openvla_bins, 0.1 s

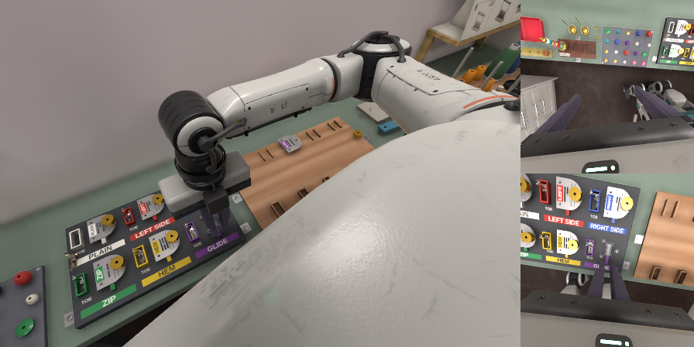R -82 104 498, 0 63 78, 86 -39 32, 14. L -505 240 74, 0 61 79, 74 -53 41, 128. Base. Head -42 52. Camera 510, 0 -61 -79

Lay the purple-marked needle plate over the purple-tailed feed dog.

135 116 133 128 117 115 107 128 128 128 128 128 128 255 128 128 128 128 128
